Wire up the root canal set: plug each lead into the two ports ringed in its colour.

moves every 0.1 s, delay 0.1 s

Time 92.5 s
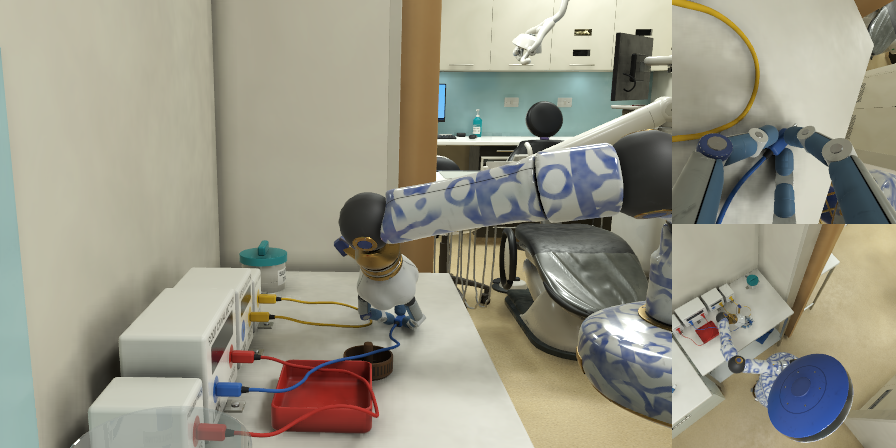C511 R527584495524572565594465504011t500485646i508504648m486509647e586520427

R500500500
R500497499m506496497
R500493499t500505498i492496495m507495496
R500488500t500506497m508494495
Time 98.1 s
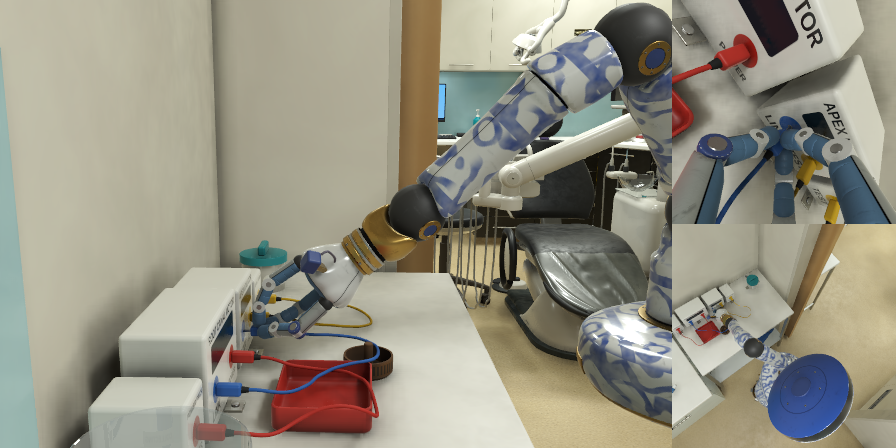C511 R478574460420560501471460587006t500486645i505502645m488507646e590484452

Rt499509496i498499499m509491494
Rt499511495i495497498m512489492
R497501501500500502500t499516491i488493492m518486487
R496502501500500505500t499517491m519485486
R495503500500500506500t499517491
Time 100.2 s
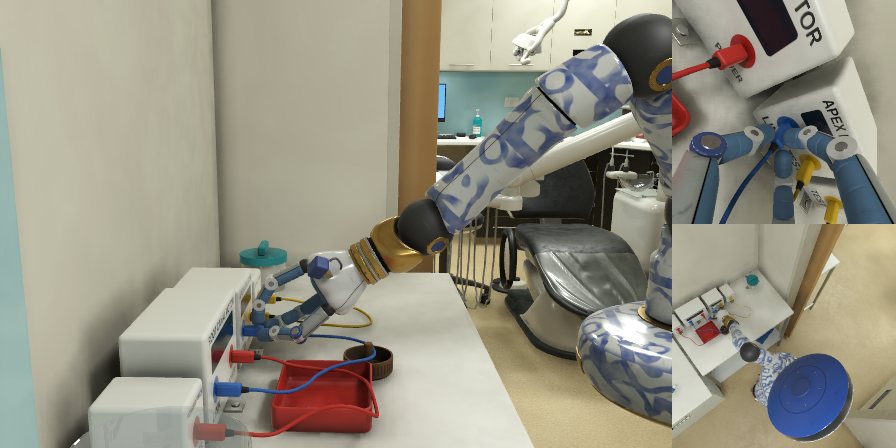C511 R479575460415553501474458587017t500480646i509505645m483509646e591487446

hold
Rt500501500
Ri501501500
R501499500t500499500i502501500m499501500
R504495499501500499500
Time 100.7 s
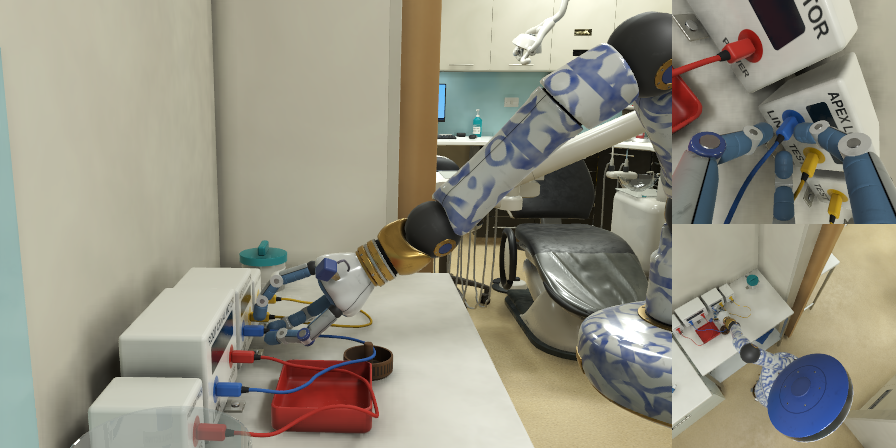C511 R481575460415553501474458587024t500480646i517510646m482510647e592487445

R507491498501500497500
R511486498500500494500
R514484497500500490500
R517485497500500486500
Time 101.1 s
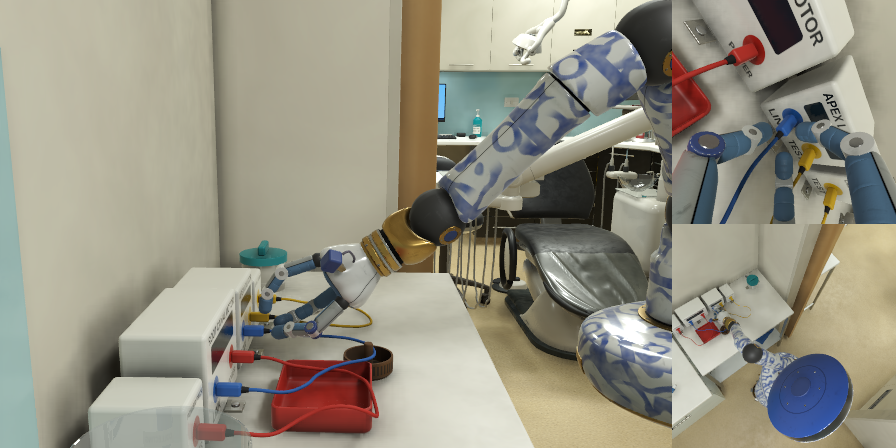C511 R484572459418557501472458587027t500479647i518510646m481511647e595482448

R518487496500499483500
R518489496500499482500
R518491495500499482500
R518494494501499481500
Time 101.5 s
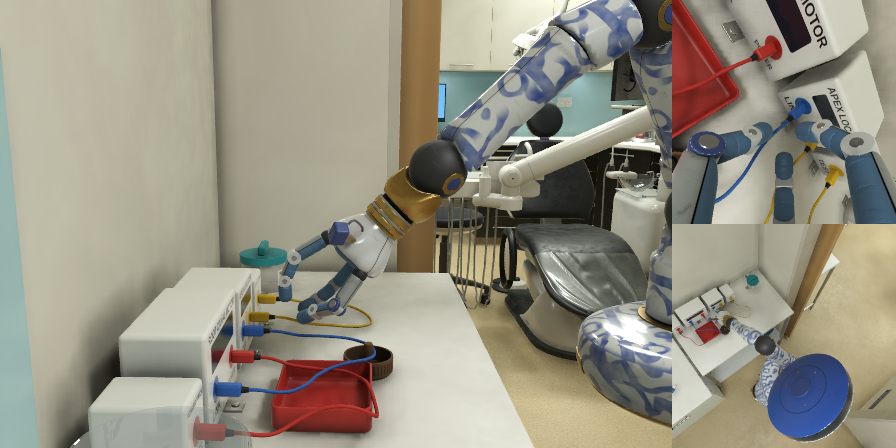C511 R492567458433574501463466586027t500479647i519510646m481511647e599471465

R518497495500499481500
R518501495500498481500
R519504494500498480500
R518507494500499480500
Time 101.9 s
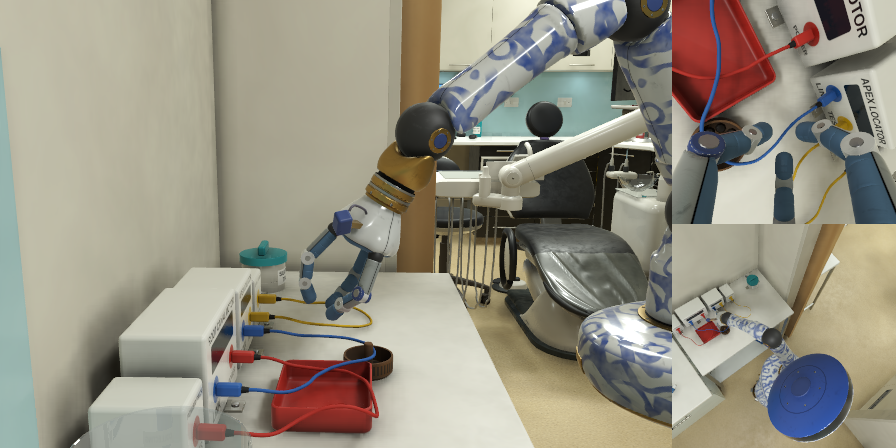C511 R501566455455589500453476585027t500479647i519510646m481511647e597470474

R518508495500499481500
R517510495500499482500
R514510496500499485500
R510509496500499488500
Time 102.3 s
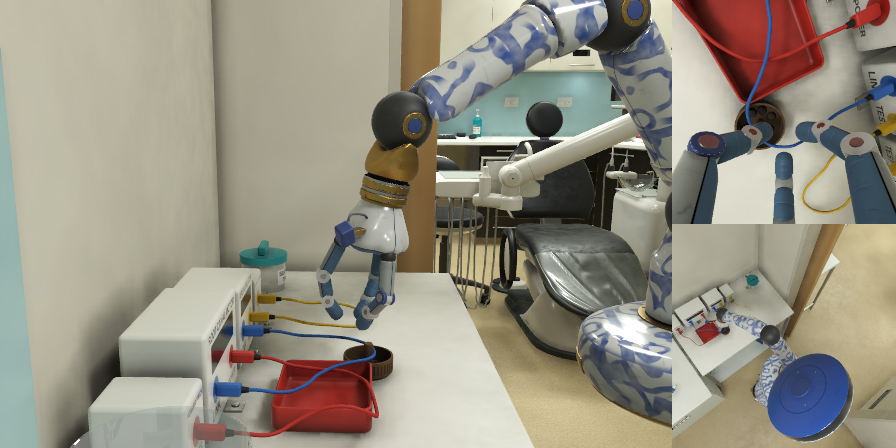C511 R509569453481598500447490584027t500479647i519510646m481511647e592473475

R506506498500500493500
R503503500500500496500
R501501500
hold
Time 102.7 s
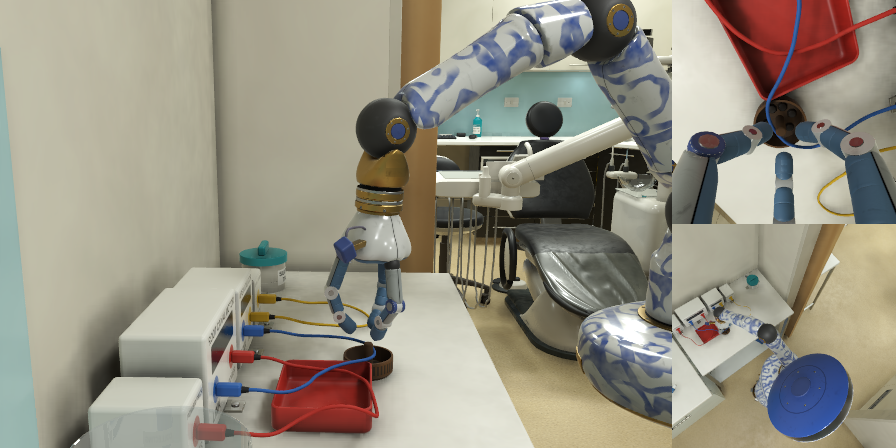C511 R513572452493600500446496584027t500479647i519510646m481511647e588476475

hold
R501504500
R501509500
R501512500
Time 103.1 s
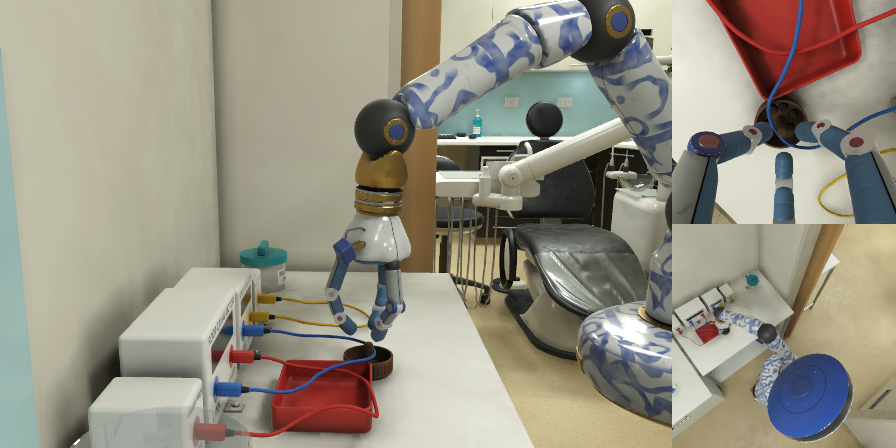C511 R513573452494600500446497584027t500479647i519510646m481511647e587476475

R501513501
R500511501
R500507500
hold
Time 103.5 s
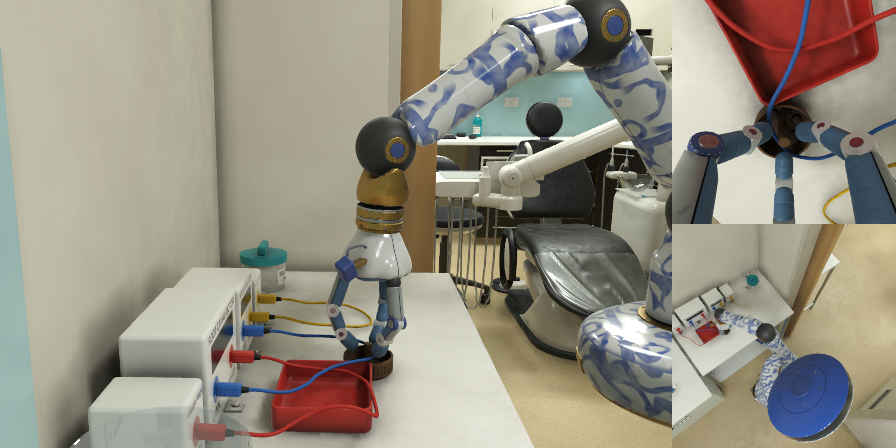C511 R513578452494600500446497584027t500479647i519510646m481511647e586478475

hold
Rt500503500i498499500m502499500
Rt500505500i496498500m504497500
Rt500505500
Rt500505500i496498500m505497500
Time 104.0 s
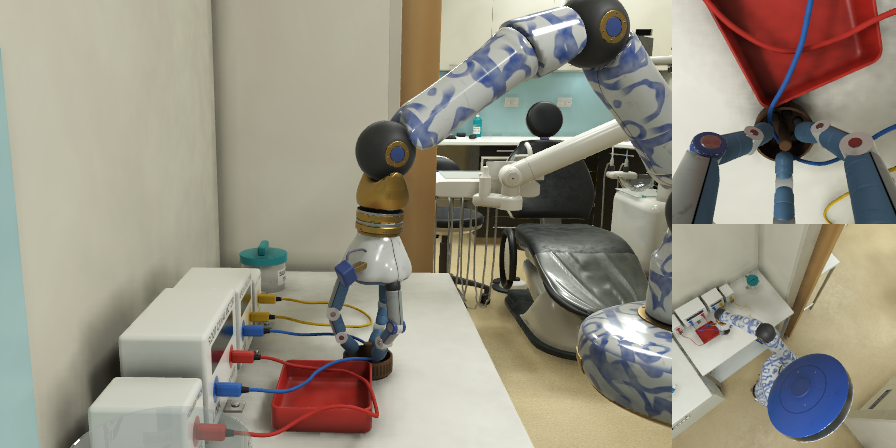C511 R513579452494600500446497584023t500481647i517510646m483510647e586478474

Rt500505500i496498500m505497500
Rt500505500i496498500m505497500
Rt500505500i496498500m505497500
Rt500506500i500500499m501500500
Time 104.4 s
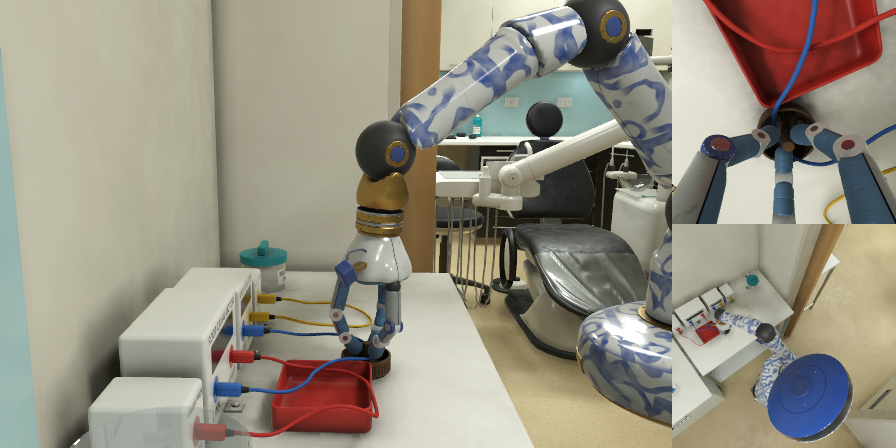C511 R513579452494600500446497584012t500487647i513508647m488507647e586478474

Rt500506499i500500499m501500499
R500501500t500506500
Rt500502499i498499499m504498498
Rt500504497i493496497m508495496
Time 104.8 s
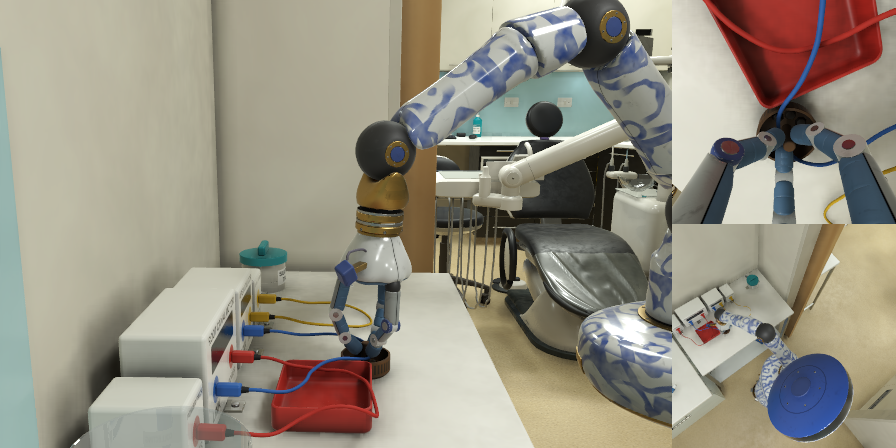C511 R513579452494600500446497584009t500493647i514508647m488507647e586478474

Rt500508495i489493495m513492494
Rt500509495i487493494m513492493
Rm513493493
Ri488494494
hold
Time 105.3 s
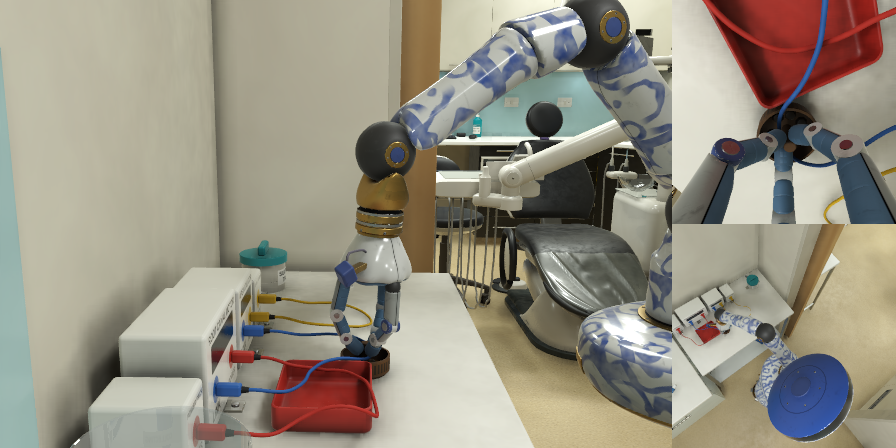C511 R513579452494600500446497584005t500494646i513506646m490505647e586478474

hold
R500499502501498500500
R500499504501495500500
R499499506500492500500
R499499508500489500500
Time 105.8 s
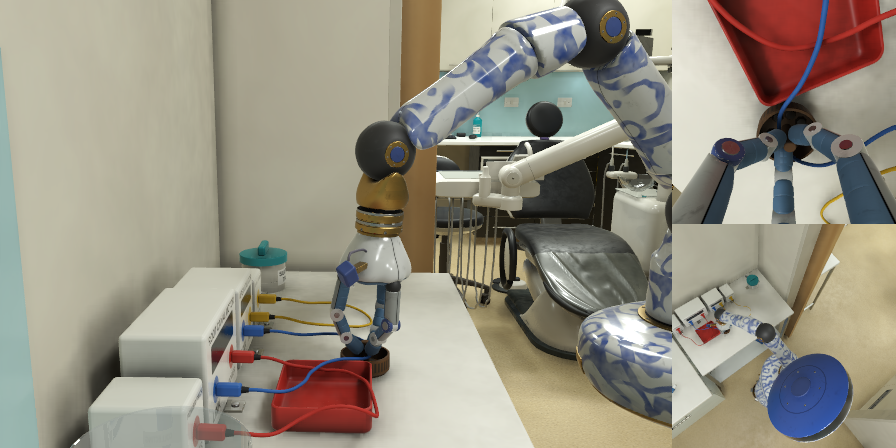C511 R513579453494600500443496582005t500494646i513506646m490505647e586478475

R499499509500487500500
R499499510500486500500
R499499510500486500500
R499500510500486500500
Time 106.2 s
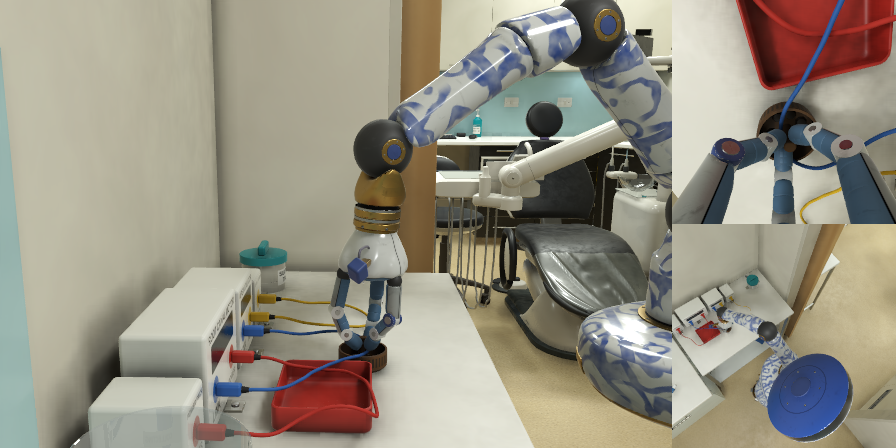C511 R513578456494600499429496570005t500494646i513506646m490505647e585478478

R499500510500486500500
R499501509500488500500
R499501507500491500500
R499500505500494500500
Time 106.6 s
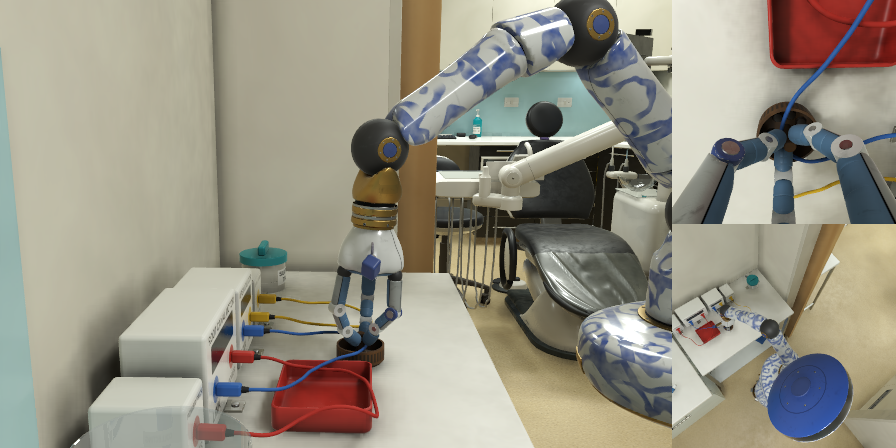C511 R512579460494600498416496554005t500494646i513506646m490505647e585477482

R500500503500497500500
hold
hold
hold
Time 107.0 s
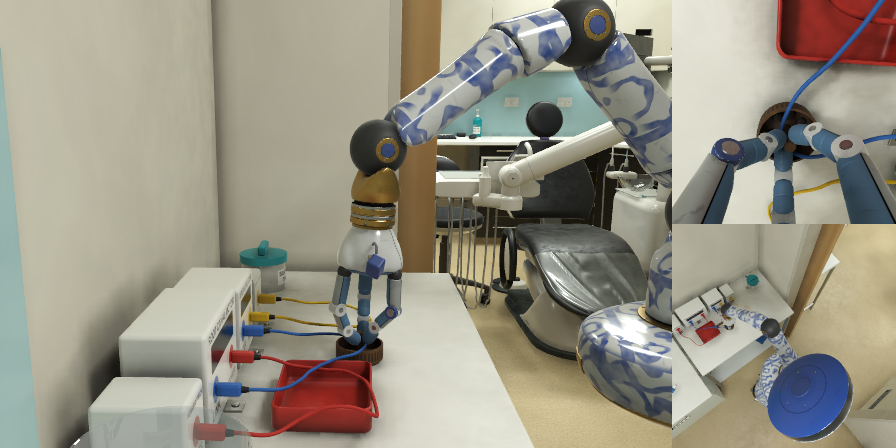C511 R512579462494600497413496549005t500494646i513506646m490505647e585477483

Rt500506496i490495494m511494494
Rt500498499i496498497m504499497
Rt500489500i502502499m496503499
Rt500487501i504504501m493505500
Rt500489501i504505501m493505501
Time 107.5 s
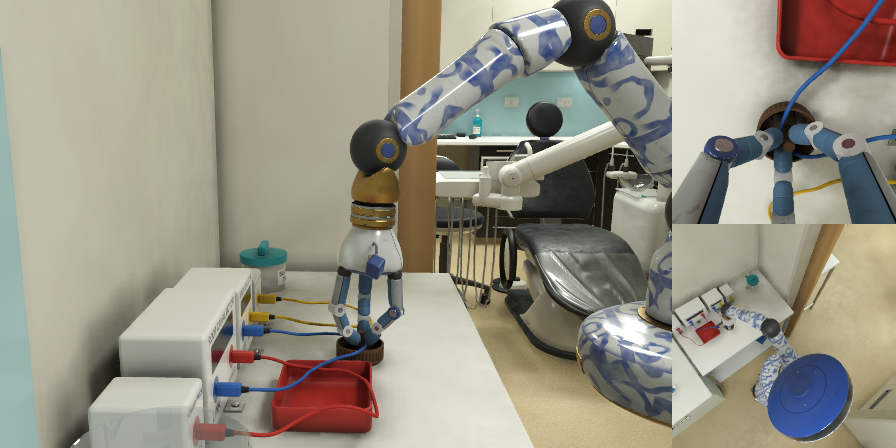C511 R512579462494600497413496549012t500487646i514507646m488506646e585477483

Ri503503501
Rt500499500m498501500
hold
R500497500t500499500i501500500m499501500
R500494500t500499500
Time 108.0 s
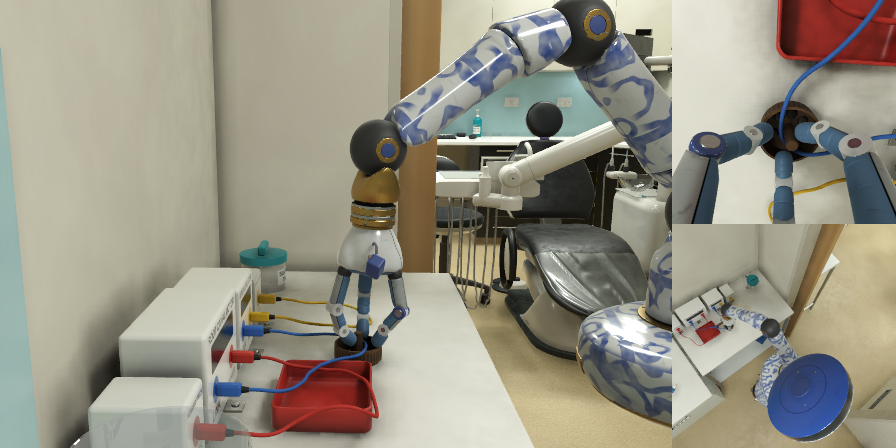C511 R512579462494600497413496549025t500480647i517511647m482510646e585477483

R500488500
R501480500500500501500
R504474500499501503500t500495500i505503500m496503500
R508471500497502506500t500489500i509505500m491505500
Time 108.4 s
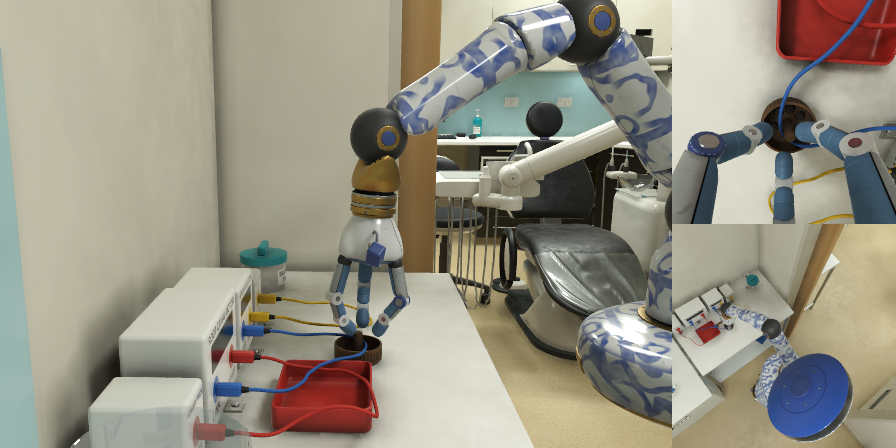C511 R512574462493600497413496549026t500479647i518511647m482511647e587476483

R513469500495504510500t500489500i510506500m491505500
R517468500494506513500i507504500
R521470500493506514500
R523472500493506515500m498501500
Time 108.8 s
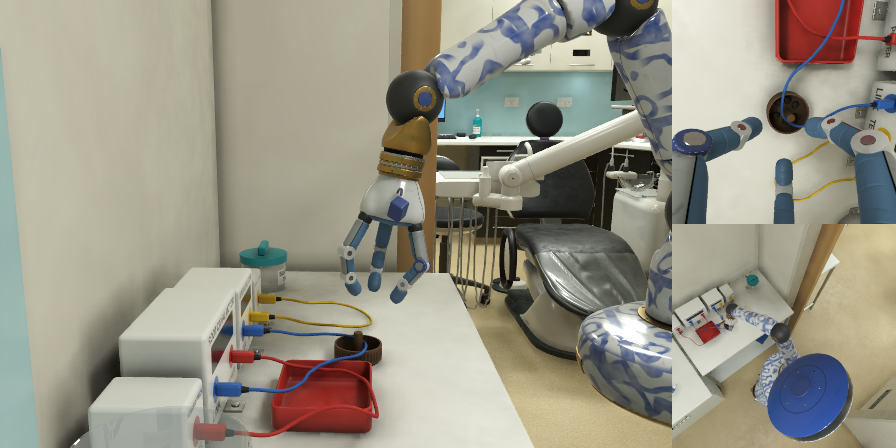C511 R517560461479597492417487555048t500468647i527516647m473516647e602466485

R524475500493506515500
R525477500493506515500
R525479500493506514500
R525481500494506513500
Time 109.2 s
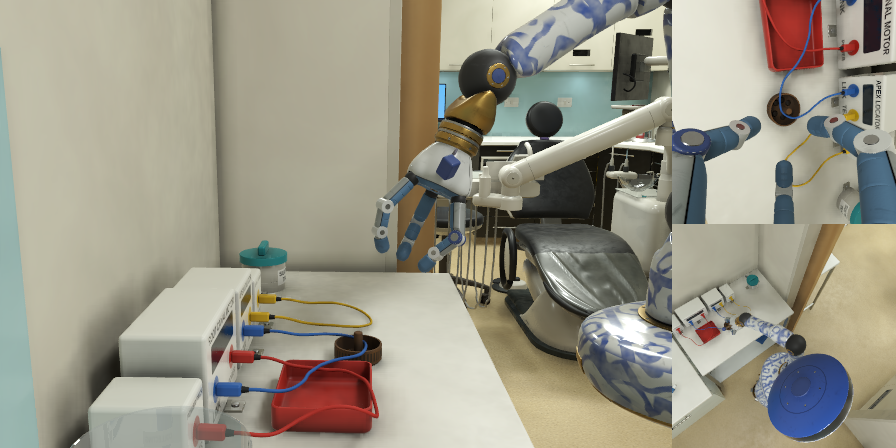C511 R527549461455588485428474564050t500467647i529517647m471517647e626458487

R520485500495505511500
R514490499496503508500
R507494500498502504500
R503497500
